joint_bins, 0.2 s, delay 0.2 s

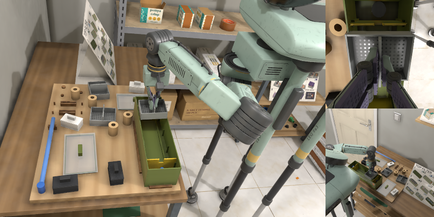R joints -73 107 67 133 -122 -96 25, 521 3 161, -6 0 -100, -100 1 6, 3. Torso joints 605. Base. Camera 730 754 779, -24 -74 -63, -97 18 16

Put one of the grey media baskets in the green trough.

124 129 128 133 132 134 128 0 128 128 128 128
